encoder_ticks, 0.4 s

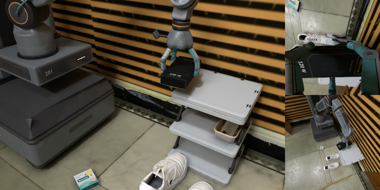R joints -19 48 79 -17 63 -66, 616 186 404, -1 -1 -100, 38 92 -1, 106, tips 0 -60 147, 48 23 147, -60 34 146. Torso joints 16. Camera 967 -556 794, -48 70 -53, 83 56 0
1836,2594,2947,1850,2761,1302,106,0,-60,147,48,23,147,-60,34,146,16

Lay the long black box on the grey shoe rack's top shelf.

1796,2766,2625,1795,2936,1363,91,0,-56,148,38,22,147,-43,23,148,16
